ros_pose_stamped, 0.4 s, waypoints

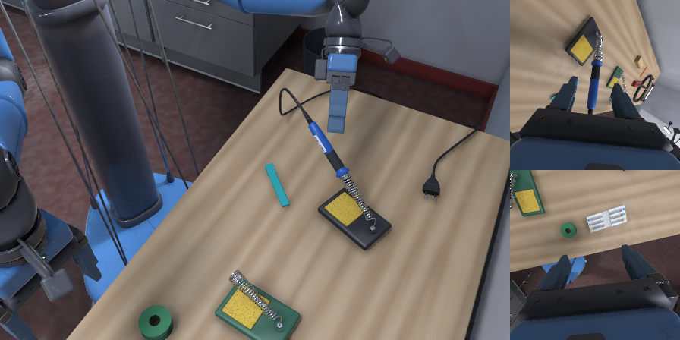R 545 -325 1069, 10 -1 -100, 32 -95 4, 94. L 519 209 1020, 44 -47 -76, 48 -59 65, 63. Camera 902 -298 1622, -50 41 -76, 64 77 -1
right_pose: {position: {x: 0.5449, y: -0.3251, z: 1.0689}, orientation: {x: 0.986, y: 0.161, z: 0.047, w: 0.012}}
right_gripper: {position: 0.0940}
left_pose: {position: {x: 0.5192, y: 0.2091, z: 1.0202}, orientation: {x: 0.882, y: 0.322, z: 0.136, w: 0.317}}
left_gripper: {position: 0.0630}

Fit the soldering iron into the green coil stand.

right_pose: {position: {x: 0.5450, y: -0.3254, z: 1.0687}, orientation: {x: 0.986, y: 0.161, z: 0.047, w: 0.012}}
left_pose: {position: {x: 0.5321, y: 0.1760, z: 0.9812}, orientation: {x: 0.882, y: 0.322, z: 0.136, w: 0.316}}
